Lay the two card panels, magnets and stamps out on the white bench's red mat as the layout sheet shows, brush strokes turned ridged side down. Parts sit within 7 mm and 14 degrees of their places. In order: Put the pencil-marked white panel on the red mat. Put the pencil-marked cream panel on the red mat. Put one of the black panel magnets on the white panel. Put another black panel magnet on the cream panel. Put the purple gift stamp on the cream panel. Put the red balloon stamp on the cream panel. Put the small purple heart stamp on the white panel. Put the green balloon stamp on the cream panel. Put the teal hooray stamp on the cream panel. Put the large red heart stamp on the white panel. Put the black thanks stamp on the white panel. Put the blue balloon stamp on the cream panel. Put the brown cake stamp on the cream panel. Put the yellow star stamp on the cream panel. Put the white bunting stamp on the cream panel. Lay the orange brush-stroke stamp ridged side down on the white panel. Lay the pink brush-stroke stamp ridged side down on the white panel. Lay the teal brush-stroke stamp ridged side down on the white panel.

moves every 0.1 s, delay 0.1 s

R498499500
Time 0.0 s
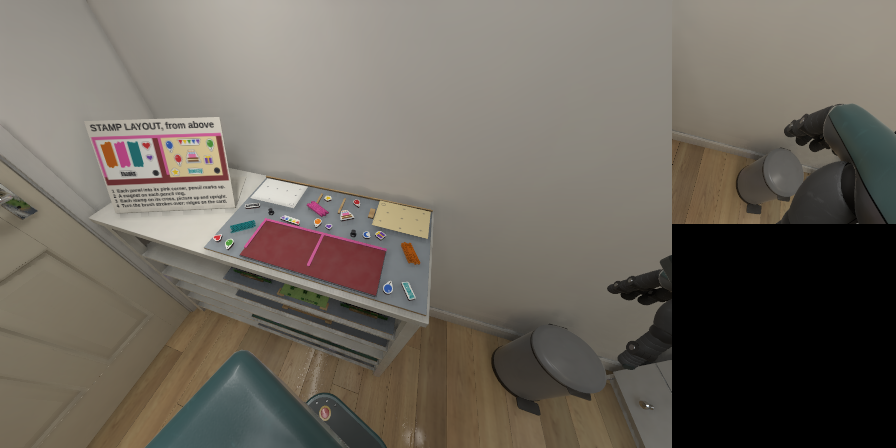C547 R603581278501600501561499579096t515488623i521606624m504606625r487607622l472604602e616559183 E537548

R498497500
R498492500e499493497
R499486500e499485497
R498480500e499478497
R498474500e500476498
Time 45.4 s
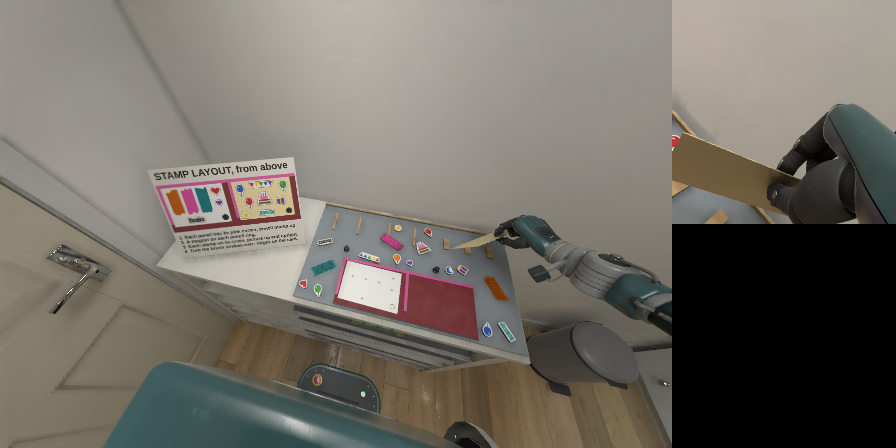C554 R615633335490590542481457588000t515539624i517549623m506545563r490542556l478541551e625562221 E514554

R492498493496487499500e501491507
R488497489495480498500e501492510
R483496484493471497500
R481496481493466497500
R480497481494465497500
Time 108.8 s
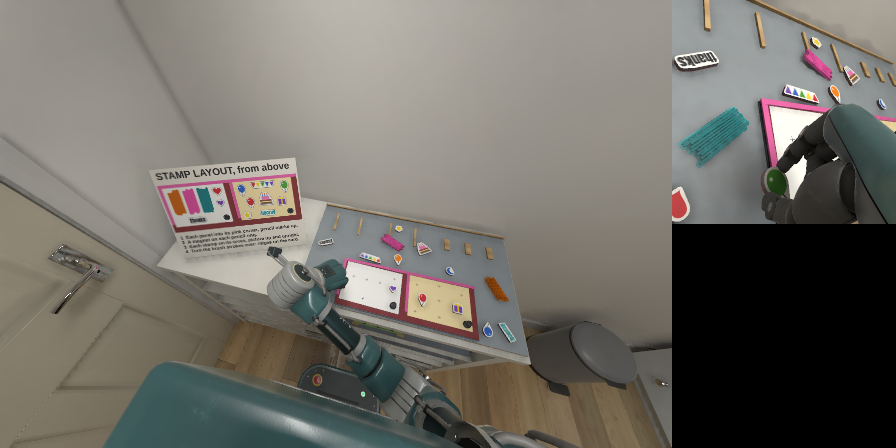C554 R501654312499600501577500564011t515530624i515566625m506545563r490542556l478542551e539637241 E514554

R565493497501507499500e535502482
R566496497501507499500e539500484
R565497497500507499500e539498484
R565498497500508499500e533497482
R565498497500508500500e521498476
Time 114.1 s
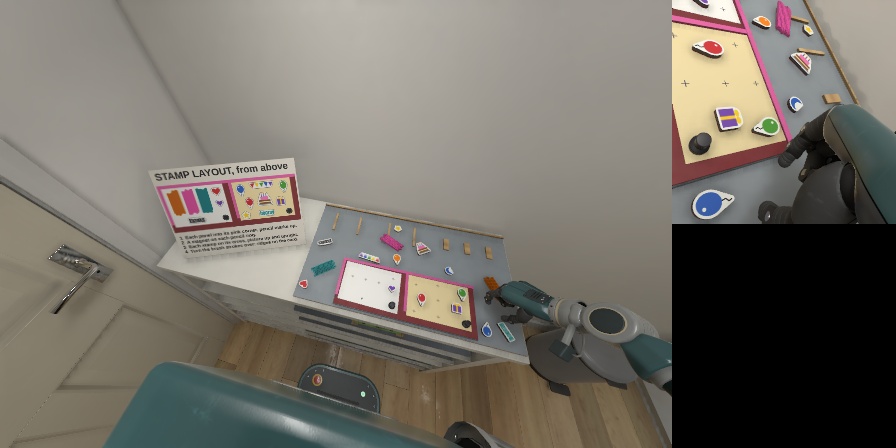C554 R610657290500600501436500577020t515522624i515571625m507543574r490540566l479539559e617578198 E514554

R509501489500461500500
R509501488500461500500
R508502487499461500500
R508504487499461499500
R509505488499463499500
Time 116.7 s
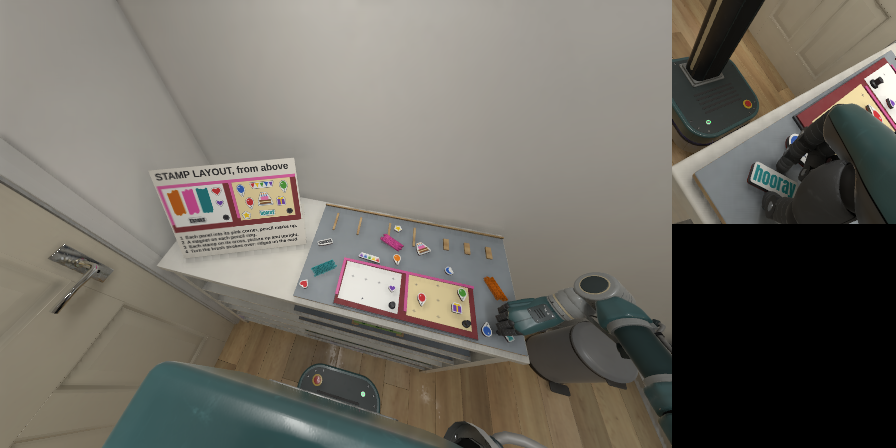C554 R618669281499600500402499480007t515532625i515565626m507543574r490540566l479539559e615595217 E514554

R500501499t501508498i502489497m500500497r500500497l501500497
Rl501500497
Rm500500497r500500497l501500497
R499499499t500507498m500500497r500500497l501500497
R499496499m500500497
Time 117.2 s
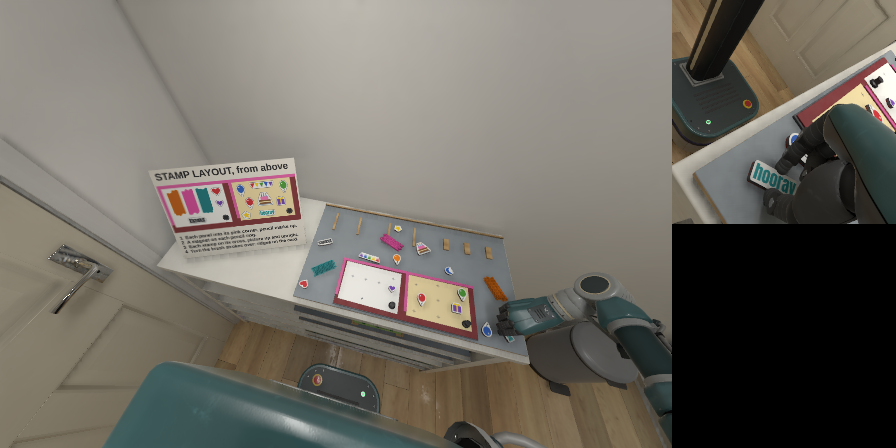C554 R617669281499600500402499480005t515533624i516563625m507543570r490540562l479539555e614595217 E514554

R499491499m500500497r500500497l500500498
R498483499
R498483499m500500497r500501497l500501498
R499489499
Rt501508498m500500497
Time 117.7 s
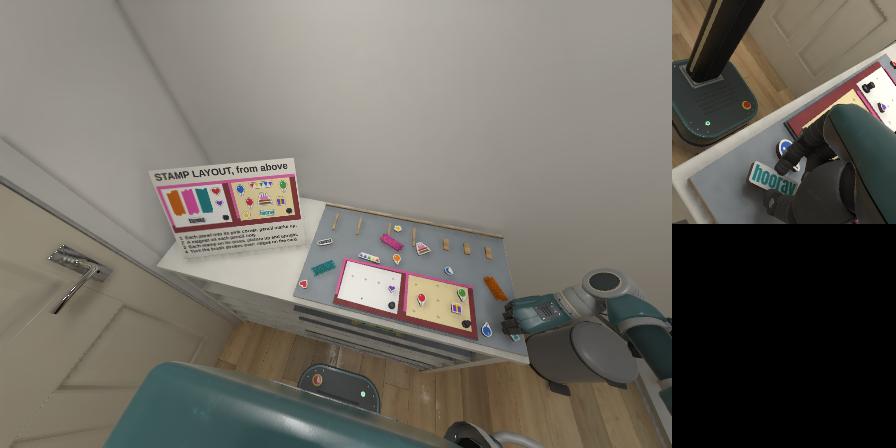C554 R617663280500600500402500480005t515533624i516562625m507543565r490541558l479540552e616592216 E514554

Rm500501498r500501499l500501499
hold
R496496500500503500500
R491488501500510500500m500501499r499501499l500501499
R485485502500520500500
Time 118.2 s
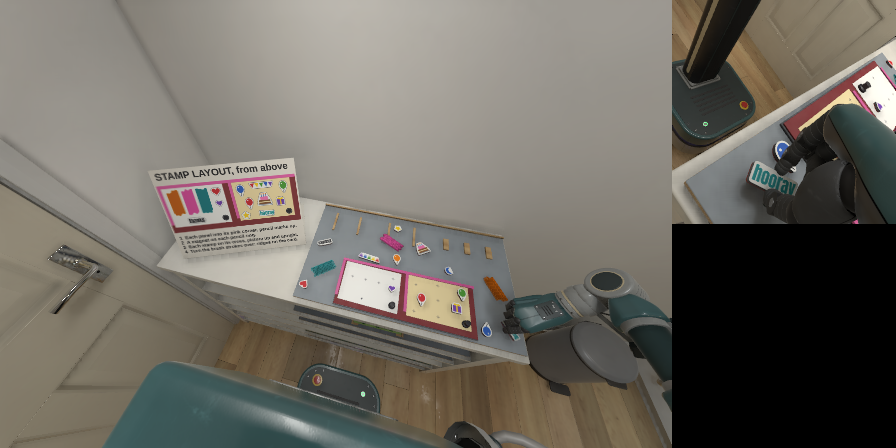C554 R615660281500600500401500490005t515533624i516562625m507545563r490542557l478541551e616591214 E514554

R479487503500528500500e505480475
R475491504500534500500e504477472
R473494505501537500500
R472496505501539500500
R472497505501539500500
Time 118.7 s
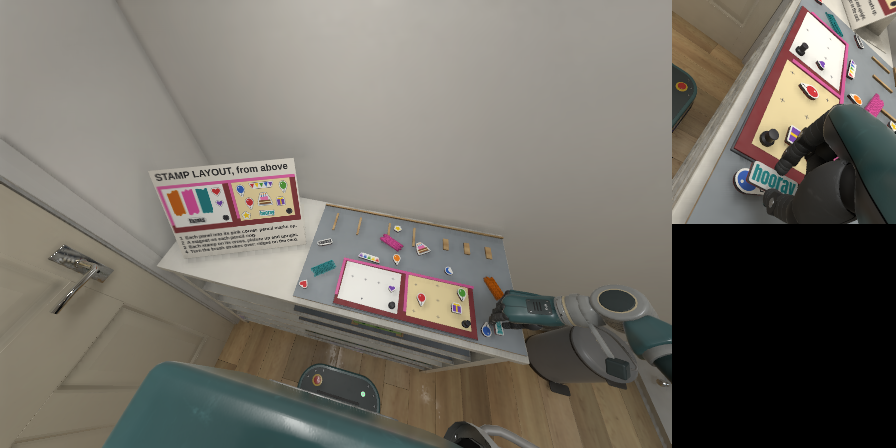C554 R603657283500600500414500551006t516533624i516562625m507545563r490542556l478542551e618579200 E514554

R473498506500537500500
R476499505500534500500
R478500505501531500500
R478500504501528500500e496501489
R478500503501527501500e485528478
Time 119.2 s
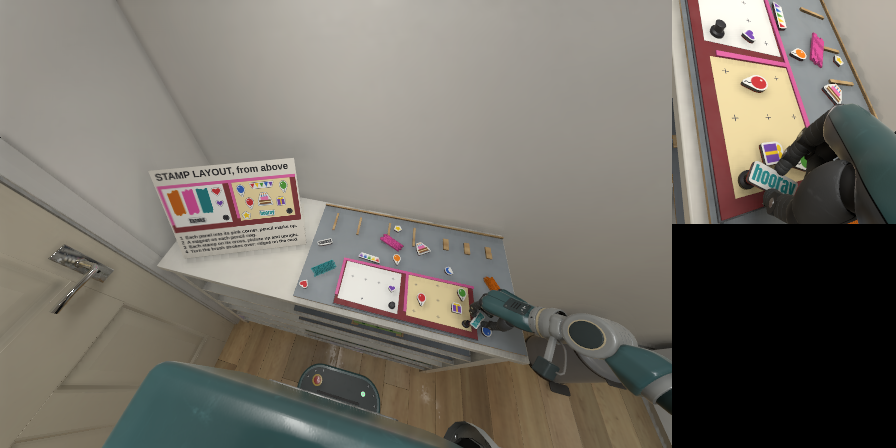C554 R593656285501600500451500587006t516533624i516562625m507545563r490542556l478542551e619569195 E514554

R479500503501528501500e472552469
R477501504501532500500e457570469
R474503505500536499500e443580476
R473505506500537499500e435579487
R475507506500535499500
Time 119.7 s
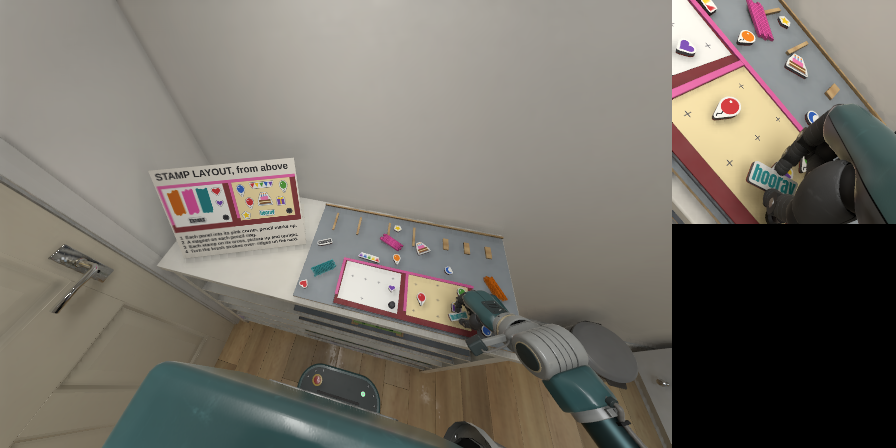C554 R580657289499600501514499599006t516533624i516562625m507545563r490542556l478542551e595604183 E514554

R480511505500529499500
R485515503500521500500
R492517501499511500500
R497516500i500493498r500501499
R499512500500500499500
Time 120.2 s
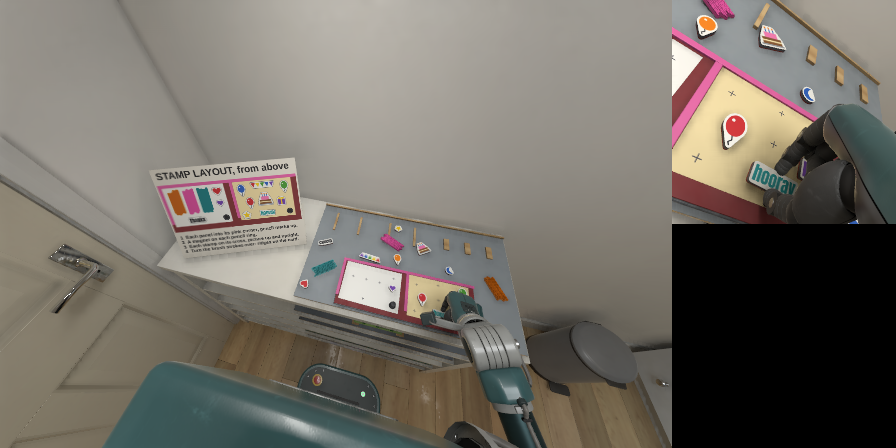C554 R575664291499600501539499592006t516533624i516562625m507545563r490542556l478542551e575621184 E514554

R499508500
hold
hold
hold
Rt501504499i501497499
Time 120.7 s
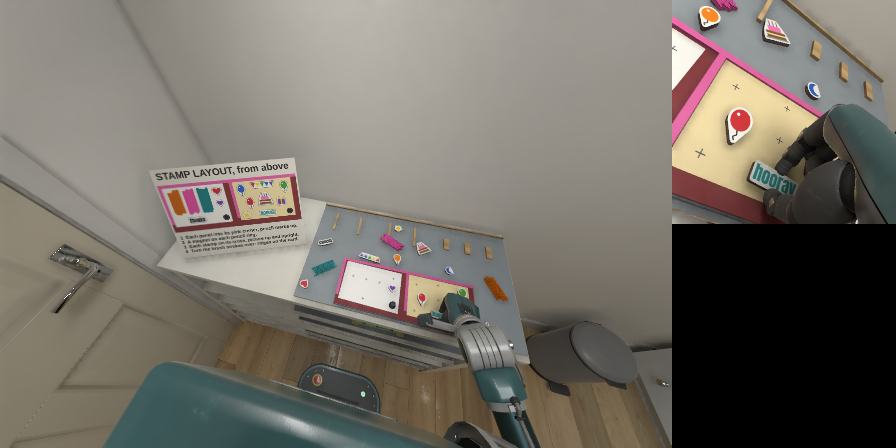C554 R575666291500600501539499592006t516533624i515562625m507545563r490543556l478542550e575621184 E514554

Rt499500500i500500501
Rt500499500i500501500
Rt500498500i500501500
Rt500498500i500502499
Rt500497500i500503500
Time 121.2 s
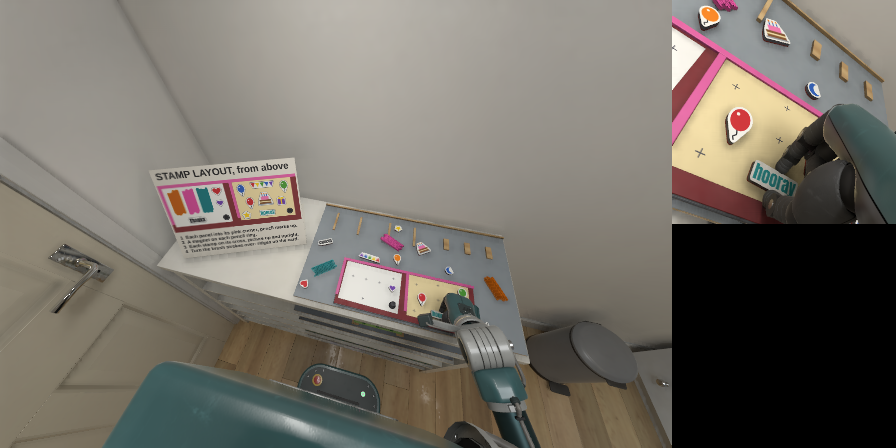C554 R575666291500600501539499592009t515531624i515564625m507545563r490543556l478542550e575621184 E514554

Rt500491500i500510500m500499504r500500503l500499503
Rt500490500i500513500m500498507r500499503
Rt500492500i500512500m500498507r500498507l501498506
Ri500505500m499500506r500499504l500499503
Ri500498500m499500505
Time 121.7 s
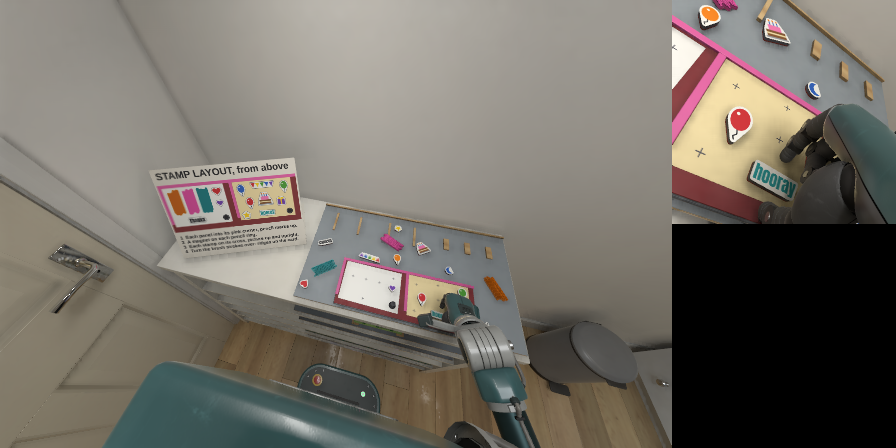C554 R575666291500600501539499592025t515521624i515578625m507543571r490541562l478540556e574621184 E514554

Rr500500502l500500502
R499498500i500497500m500500502
R499496500r500500502
R499492500i500498500r500500502l501500502
R499487500
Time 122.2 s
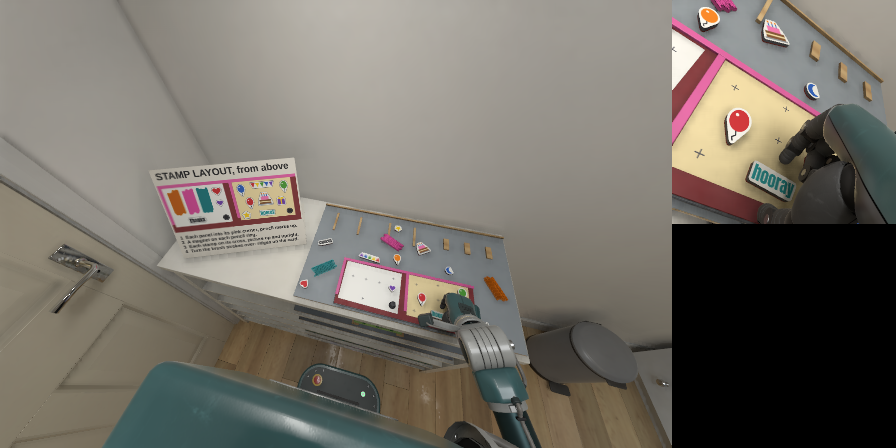C554 R575664291500600501539499592024t515520624i515575625m506543574r490541564l478540558e575621184 E514554

R492482502500497500500
R482479504500490500500r500499501
R468480508500481500500
R454484512499473500500
R444489515499467500500
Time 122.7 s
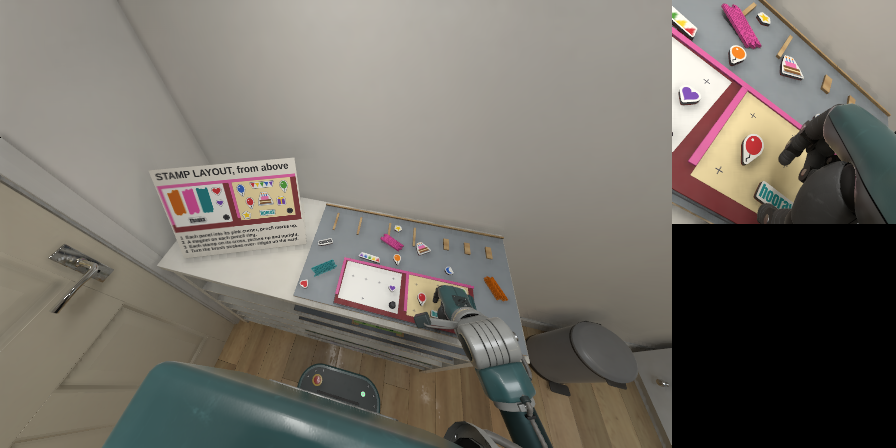C554 R563655294500600501515499599024t515520624i516574625m506543574r490540566l479539559e582620190 E514554

R439493516500464500500
R437496516500463500500
R437498516500463501500
R437499516500463501500
R437499516500463501500
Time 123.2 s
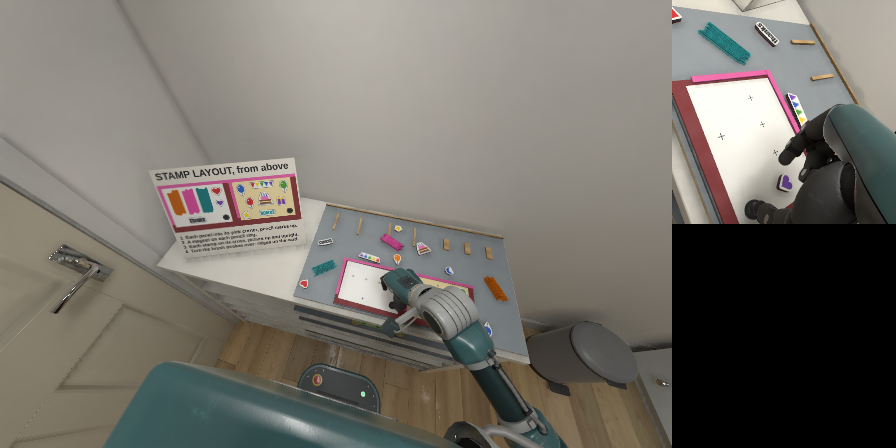C554 R531652302501600501451499587024t515520624i516574625m506543574r490540566l479539559e587624214 E514554

R436500516500463501500
R436501516500463501500e479509560
R436502516500463501500e472506560
R436503515500463501500e468502561
R437506515500463501500e464497559
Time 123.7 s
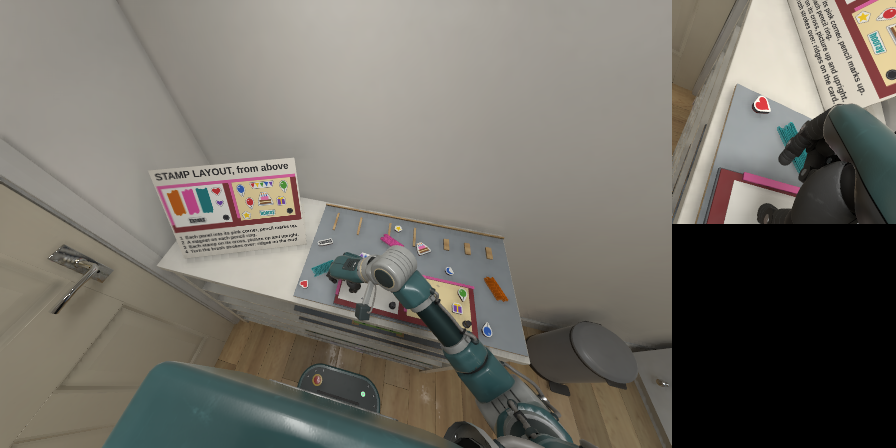C554 R499653310501600501407500538024t515520624i516574625m506543574r490540566l479539559e576628245 E514554

R439509515500464501500e460494556
R447514512500469501500
R459521509500477500500
R474519505500486501500
R488510502501493501500
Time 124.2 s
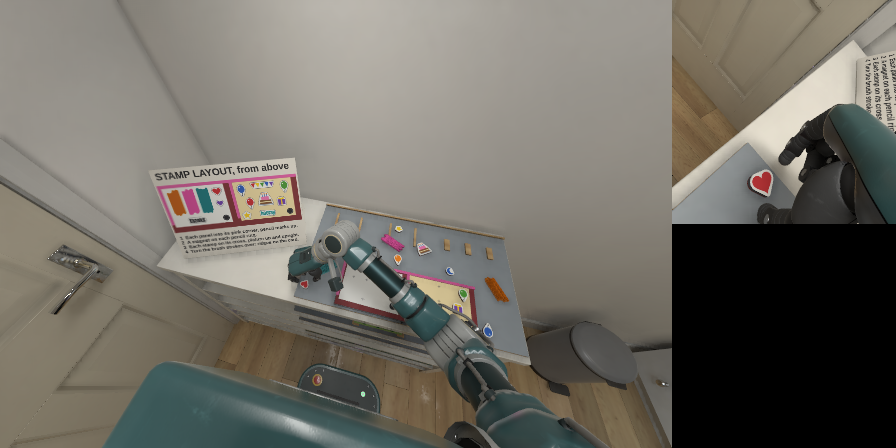C554 R476661316501600501400501490023t515520624i516574625m506543574r490540566l479539559e559625265 E514554

hold
hold
R500505499500501500500
R499510499
R499512499
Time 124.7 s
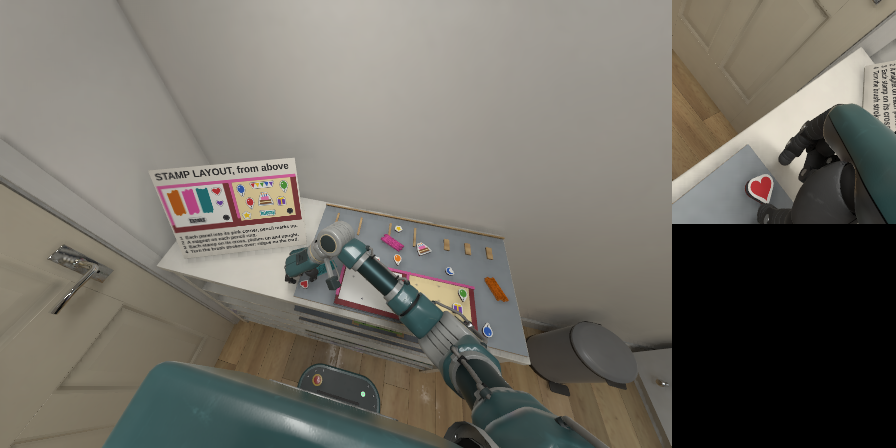C554 R476664316501600502401501489023t515520624i516574625m506543574r490540566l479539559e558626265 E514554

R499511500
R499508500
R499506500
hold
hold
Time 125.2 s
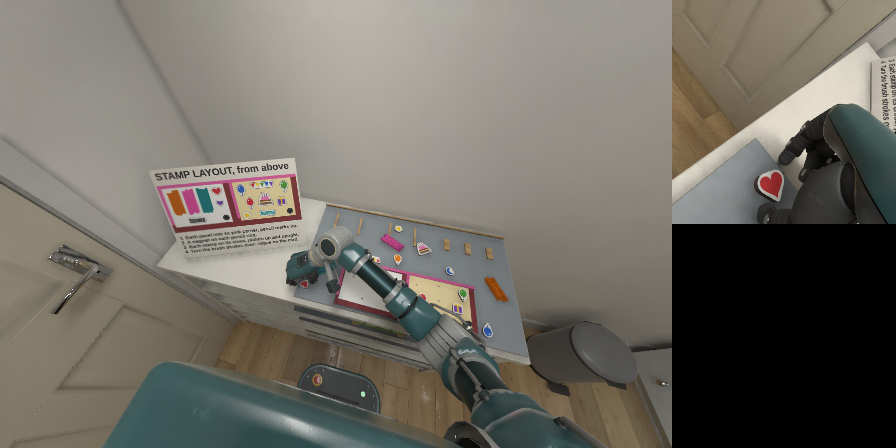C554 R475667317501600502401501489024t515520624i516574625m506543574r490540566l479539559e558626265 E514554

Rt500502500i500498500
Rt500508500i500492500
Rt500512500i500489500
Rt500512500i500490500
Rt500503499i500497499
Rt500504498i501494498m500500497r500500497l500500498
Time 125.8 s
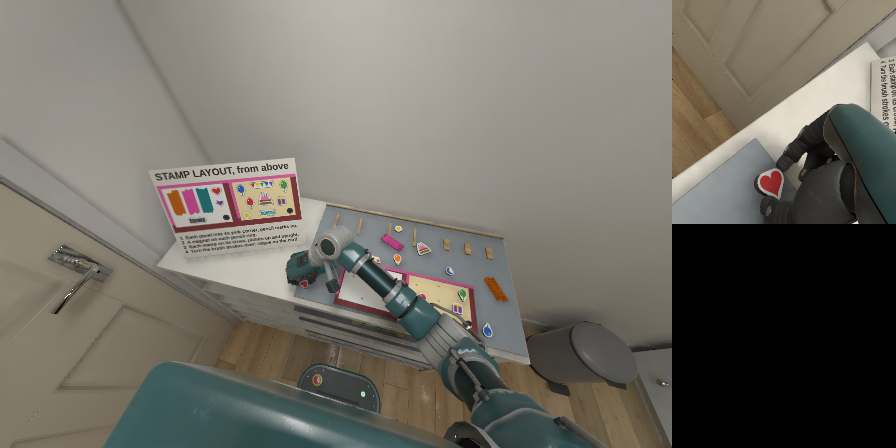C554 R475667317501600502401501489012t515528625i515567626m506543574r490540566l479539559e558626265 E514554

Rt500505498i501493498
Ri501493498m500500497r500500497l501500497
Rt500506499i501491498m500500497r500500497
Rm500500497r500500497l501501498
R500500499m500500497r500500497l500500498
